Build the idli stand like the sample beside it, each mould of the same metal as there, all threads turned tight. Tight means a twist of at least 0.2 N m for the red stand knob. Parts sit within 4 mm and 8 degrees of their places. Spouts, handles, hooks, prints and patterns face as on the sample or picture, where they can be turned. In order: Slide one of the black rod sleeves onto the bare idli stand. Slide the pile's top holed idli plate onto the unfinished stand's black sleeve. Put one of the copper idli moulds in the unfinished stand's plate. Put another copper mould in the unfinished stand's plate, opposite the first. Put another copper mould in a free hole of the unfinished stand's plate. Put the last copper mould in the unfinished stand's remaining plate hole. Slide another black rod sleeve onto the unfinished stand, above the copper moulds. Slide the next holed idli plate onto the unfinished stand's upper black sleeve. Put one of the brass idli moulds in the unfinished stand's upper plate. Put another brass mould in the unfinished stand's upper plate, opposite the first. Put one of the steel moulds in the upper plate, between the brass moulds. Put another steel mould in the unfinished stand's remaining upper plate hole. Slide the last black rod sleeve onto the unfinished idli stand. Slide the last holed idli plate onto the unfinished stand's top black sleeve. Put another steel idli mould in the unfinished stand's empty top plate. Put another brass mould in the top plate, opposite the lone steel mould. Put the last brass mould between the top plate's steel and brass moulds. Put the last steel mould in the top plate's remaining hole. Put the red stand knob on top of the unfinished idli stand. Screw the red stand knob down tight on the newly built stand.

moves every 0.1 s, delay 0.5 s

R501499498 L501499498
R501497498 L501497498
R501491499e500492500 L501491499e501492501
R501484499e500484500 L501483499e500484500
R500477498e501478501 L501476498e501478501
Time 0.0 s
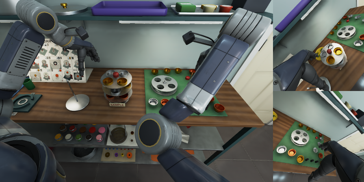C543 R563574350500600500532500595096t515488623i521606624m504606625r487607622l472604602e514573286 L449572365500600500468500405096t515512623i521394624m504394625r487393622l472396602e394570301 E519543

R500474498e501477501 L501474498e501477502
R501476498e501478501 L501476498e501479502
R501480499e501481501 L500480499e501482501
R501482499e501483500 L500481499e501482501
R501481499e500481500 L501480499e500481500
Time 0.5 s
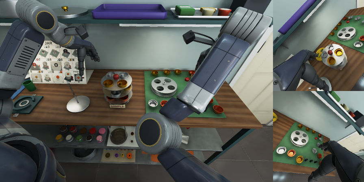C543 R563574349500600499532500595096t515488623i521606624m504606625r487607622l472604602e514573286 L449571365500600500468500405096t515512623i521394624m504394625r487393622l472396602e394570301 E519543

R501481498e500481500 L501480498e500481500
R500481498e500482500 L500481498e500482500
R500482498e500483500 L500482498e500483500
R501488498e500487499 L501488498e500487499
R501495499e500494499
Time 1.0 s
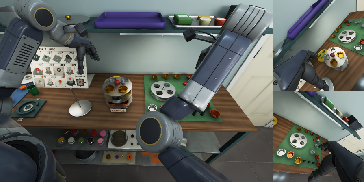C543 R563572350500600500532500595096t515488623i521606624m504606625r487607622l472604602e514572287 L449570365500600500468500405096t515512623i521394624m504394625r487393622l472396602e395569302 E519543

L501499499
L501499499
hold
hold
hold
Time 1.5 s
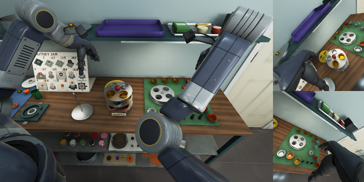C543 R563574349500600500532500595096t515488623i521606624m504606625r487607622l472604602e514573286 L449571365500600500468500405096t515512623i521394624m504394625r487393622l472396602e395570302 E519543

Ri499500500m500490500r500497501
Ri497500500m500466493r500476499l501488505
Ri495500500m501446471r501442481l505457504
Ri495500500m502452457r502441455l507438480
Rm501475463r503464451l505452456
Rl503480459
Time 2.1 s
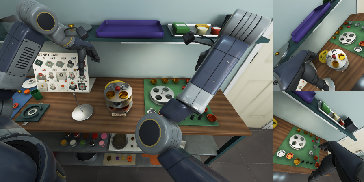C543 R563574350500600500532500595096t515488623i521606624m504606625r487607622l472604602e514573286 L449572365500600500468500405096t515512623i521394624m504394625r487393622l472396602e394570301 E519543

Rm501498493
Rm501500495r500500497l500501492
Rm500500496r500500498
R502500498r500500498
R506501498501502501500r500500498
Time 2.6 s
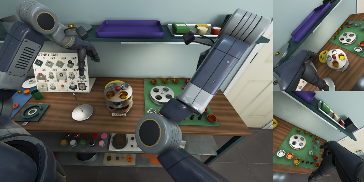C543 R563574350500600500532500595072t515488623i515605624m506544581r490540575l479538574e514573286 L449572365500600500468500405096t515512623i521394624m504394625r487393622l472396602e394570301 E519543

R513502498502504501500r500500498e508506504
R521505499504506501500e516513507
R528507499505508502500r500501499e519518507
R535508497506510503500r500501499e525520508
R541509494507511503500e530525507
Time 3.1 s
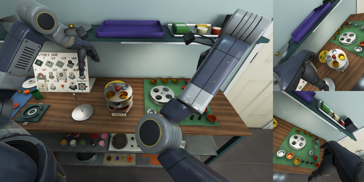C543 R563574350500600500532500595072t515488623i515605624m506544575r490539568l478539560e514573286 L449572365500600500468500405096t515512623i521394624m504394625r487393622l472396602e394570301 E519543

R547511491509512503500e535529505
R550512488510513503500e539532502
R553512483510514503500e543535498
R554512478511514503500e546536493
R553513473511513502500e546537486
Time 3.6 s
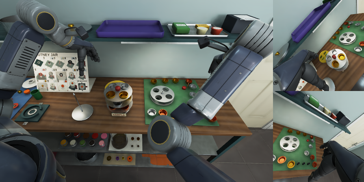C543 R577578350497600508546494589072t515488623i515605624m506544575r490540566l478539560e522580289 L449572365500600500468500405096t515512623i521394624m504394625r487393622l472396602e394570301 E519543

R549514468511512502500e546538479
R546515464509510501500e544537473
R542517461506509500500e541535468
R537521459503507499500e535532463
R533527458499505498500e529530459
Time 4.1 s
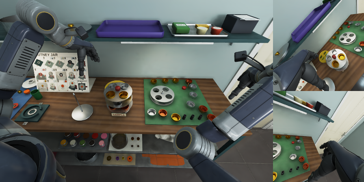C543 R605584342496596528567482572072t515488623i515605624m506544575r490540566l478539560e544597289 L449572365500600500468500405096t515512623i521394624m504394625r487393622l472396602e394570301 E519543

R529532457494503497500e524527458
R526536456490502496500e518523458
R522539457488500497500e511520459
R518540458488499498500e506517460
R513540459488499499500e501515463
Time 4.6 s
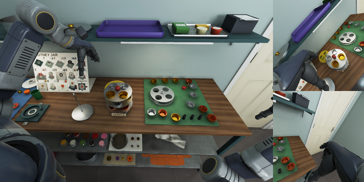C543 R628594323502592539578474557072t515488623i515605624m506544575r490540566l478539560e567617274 L449572365500600500468500405096t515512623i521394624m504394625r487393622l472396602e394570301 E519543

R508538461488499501500e497512467
R504535464490499502500e494510471
R501532468492499503500e492509475
R499528472493498503500e491507479
R497524476494498503500e491505483
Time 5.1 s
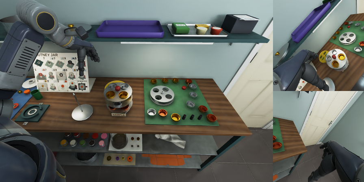C543 R640615299508598520577481561072t515488623i515605624m506544575r490540566l478539560e575629251 L449572365500600500468500405096t515512623i521394624m504394625r487393622l472396602e394570302 E519543

R496520481496499503500e491504486
R496515485497499502500e493503490
R497510489498499501500e495502494
R498505493499500501500e497501497
hold
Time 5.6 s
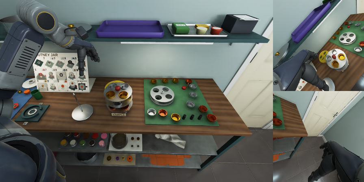C543 R641633282503600504576495565072t515488623i515605624m506544575r490540566l478539560e572635236 L449572365500600500468500405096t515512623i521394624m504394625r487393622l472396602e394570302 E519543

R500500499
hold
hold
hold
hold
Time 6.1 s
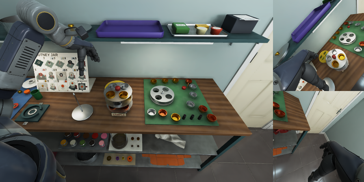C543 R639639276500600500575500566072t515488623i515605624m506544575r490540566l478539560e568637231 L449572365500600500468500405096t515512623i521394624m504394625r487393622l472396602e394570302 E519543

hold
R500499498
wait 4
B502500505
B506501514
B511503527
B516504538
R499500501 B520505549
B524506557
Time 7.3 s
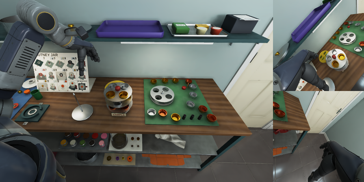C543 R639639276500600500575500566072t515488623i515605624m506544575r490540566l478539560e568636231 L449572365500600500468500405096t515512623i521394624m504394625r487393622l472396602e394570302 E519543

B527507565
B529507571
B530508575
B531508577
B532509577
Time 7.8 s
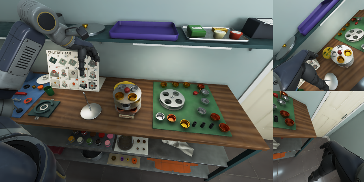C543 R639639276500600500575500566072t515488623i515605624m506544575r490540566l478539560e568636231 L449572366500600500468500405096t515512623i521394624m504394625r487393622l472396602e394570302 E519543

B531508575
B529508571
B527507566
B524506558
B520505549
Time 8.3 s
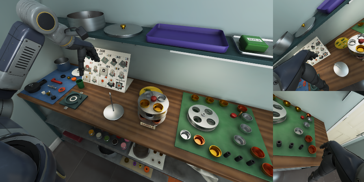C543 R639639276500600500575500566072t515488623i515605624m506544575r490540566l478539560e568636231 L449572365500600500468500405096t515512623i521394624m504394625r487393622l472396602e394570302 E519543

B516504539
B511502528
B506501516
hold
hold
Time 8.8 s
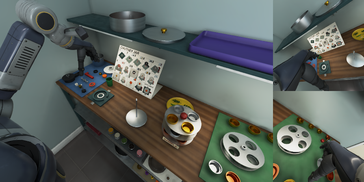C543 R639639275500600499575500566072t515488623i515605624m506544575r490540566l478539560e568636230 L449572365500600500468500405096t515512623i521394624m504394625r487393622l472396602e394570301 E519543

hold
hold
hold
hold
hold
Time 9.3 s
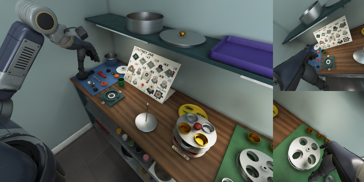C543 R639639275500600499575500566072t515488623i515605624m506544575r490540566l478539560e568636230 L449572365500600500468500405096t515512623i521394624m504394625r487393622l472396602e394570301 E519543

hold
hold
hold
hold
hold
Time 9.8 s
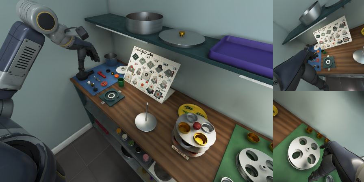C543 R639639275500600500575500566072t515488623i515605624m506544575r490540566l478539560e568636231 L449572365500600500468500405096t515512623i521394624m504394625r487393622l472396602e394570302 E519543

E496501
E477508
E446519
E413530
E389538
E382540
E394536
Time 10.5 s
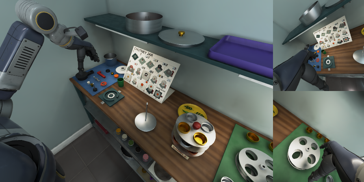C543 R639639277500600500575500567072t515488623i515605624m506544575r490540566l478539560e568636231 L447572365500600500469500405096t515512623i521394624m504394625r487393622l472396602e393570301 E518543

E422527
hold
hold
hold
hold
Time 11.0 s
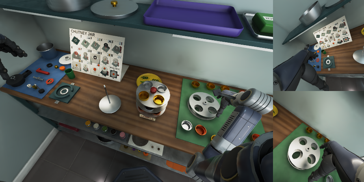C553 R599636339500600500534500594072t515488623i515605624m506544575r490540566l478539560e559633265 L389568325500600500518500402096t515512623i521394624m504394625r487393622l472396602e372566243 E490553

hold
hold
hold
hold
hold
hold
